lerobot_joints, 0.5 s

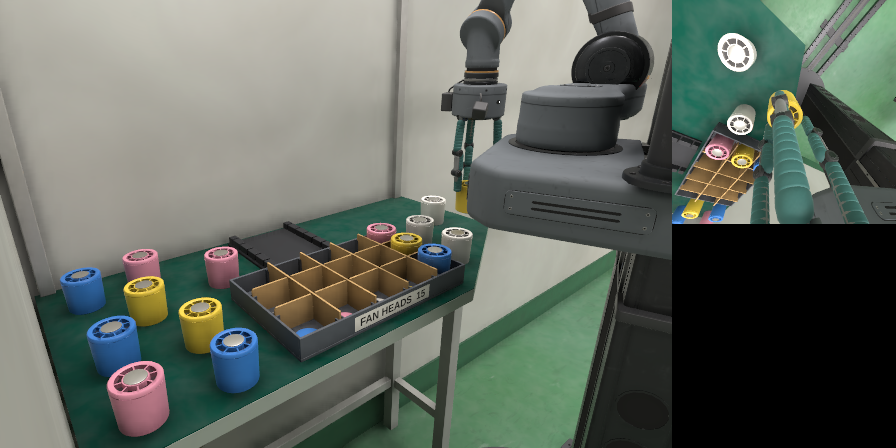R joints 106 -100 14 145 -7 24 20, 232 -177 128, 0 -1 -100, -52 -85 1, 56. Torso joints 781. Base. Camera 10 747 389, 48 -80 -36, -86 -51 -1
{"j1.pos": 106.0, "j2.pos": -99.6, "j3.pos": 13.7, "j4.pos": 145.5, "j5.pos": -7.1, "j6.pos": 24.3, "j7.pos": 19.7, "grip.pos": 44, "t1.pos": 780.9, "forward.pos": 0.0, "left.pos": 0.0, "turn_left.pos": 0.0}

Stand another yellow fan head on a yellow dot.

{"j1.pos": 94.7, "j2.pos": -120.4, "j3.pos": 10.5, "j4.pos": 144.8, "j5.pos": -6.9, "j6.pos": 29.0, "j7.pos": 49.2, "grip.pos": 39, "t1.pos": 781.0, "forward.pos": 0.0, "left.pos": 0.0, "turn_left.pos": 0.0}
